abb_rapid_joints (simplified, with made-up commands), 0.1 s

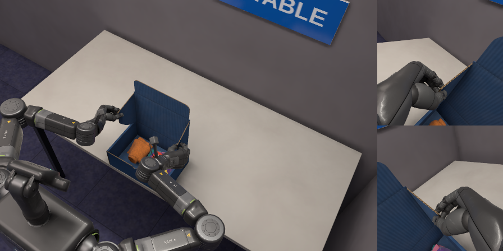R joints 87 43 -86 123 24 -93 156, 549 -139 1050, 70 42 -57, 51 -86 0, 0, tips 19 42 123, 23 57 125, 5 54 123, -12 52 120, -28 54 109. L joints 87 44 -85 124 24 -94 156, 545 151 1052, 72 -40 -57, -49 -87 0, 0, tips 17 -43 122, 20 -58 125, 3 -55 124, -12 -54 120, -27 -54 110. Torso joints 282. Base. Camera -141 -565 2297, 52 29 -81, 54 -84 4
T_ROB_R: MoveAbsJ [87.0,42.5,-85.6,122.7,23.8,-92.7,155.8], v10, fine, tool0;
T_ROB_R: g_MoveTo 0.0;
T_ROB_R: Set_thumb [18.9,42.4,122.5];
T_ROB_R: Set_index [22.5,57.0,125.0];
T_ROB_R: Set_middle [4.8,54.3,123.2];
T_ROB_R: Set_ring [-12.2,51.6,119.6];
T_ROB_R: Set_little [-27.5,54.3,109.0];
T_ROB_L: MoveAbsJ [86.8,43.9,-85.4,124.0,23.5,-94.2,156.3], v10, fine, tool0;
T_ROB_L: g_MoveTo 0.0;
T_ROB_L: Set_thumb [17.2,-43.2,122.4];
T_ROB_L: Set_index [19.6,-57.5,125.3];
T_ROB_L: Set_middle [3.4,-54.9,123.9];
T_ROB_L: Set_ring [-12.3,-53.5,119.8];
T_ROB_L: Set_little [-27.4,-54.3,109.5];
Set_torso [282.4];
Set_base [0.0,0.0,0.0];

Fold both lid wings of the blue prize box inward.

T_ROB_R: MoveAbsJ [87.1,38.0,-85.8,121.1,23.7,-97.3,157.4], v200, fine, tool0;
T_ROB_R: Set_thumb [19.6,69.5,108.2];
T_ROB_R: Set_index [19.8,34.7,115.0];
T_ROB_R: Set_middle [5.0,50.4,121.7];
T_ROB_R: Set_ring [-12.2,51.4,119.5];
T_ROB_R: Set_little [-27.5,54.2,109.0];
T_ROB_L: MoveAbsJ [87.3,39.5,-86.0,122.4,24.0,-98.4,158.5], v200, fine, tool0;
T_ROB_L: Set_thumb [17.6,-68.3,109.0];
T_ROB_L: Set_index [19.7,-37.1,116.3];
T_ROB_L: Set_middle [4.4,-50.0,121.9];
T_ROB_L: Set_ring [-12.3,-53.4,119.7];
T_ROB_L: Set_little [-27.4,-54.2,109.5];
Set_base [-0.1,0.0,0.0];
